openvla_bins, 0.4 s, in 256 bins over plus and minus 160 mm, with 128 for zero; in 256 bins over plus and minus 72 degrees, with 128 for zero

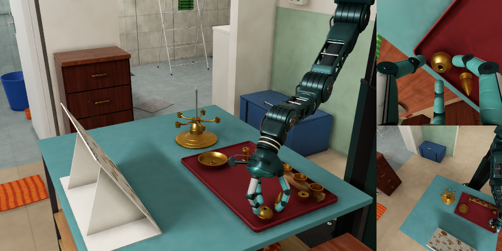R 212 218 1054, 5 97 22, 75 -18 64, 53, tips 0 -35 153, 30 17 152, -30 17 152. Base. Camera 677, -1 -92 -40

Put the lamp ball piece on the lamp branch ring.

129 142 134 127 127 127 93 128 128 128 128 128 128 128 128 128 128 128 128
